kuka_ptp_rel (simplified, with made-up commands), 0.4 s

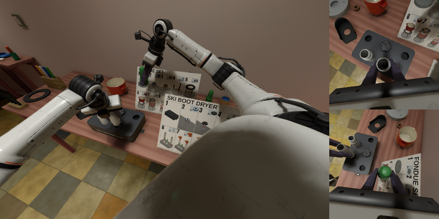R joints 71 50 -47 79 -103 90 -13, 608 -335 231, 35 24 -91, 56 -83 0, 45. L joints 74 -3 -73 71 -129 83 44, 568 -112 135, 39 -17 -91, -42 -91 0, 41. Torso joints 355. Base. Head -42 45. Camera 131 -55 547, 52 -47 -71, -67 -74 0

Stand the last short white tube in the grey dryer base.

R: PTP_REL {A1 -0.01, A2 -0.01, A3 0.01, A4 -0.07, A5 0.01, A6 -0.02, A7 -0.06}
R: GRIP(29.9)
L: PTP_REL {A1 -0.28, A2 -0.42, A3 -0.29, A4 -0.78, A5 -0.32, A6 -0.53, A7 0.05}
L: GRIP(26.8)
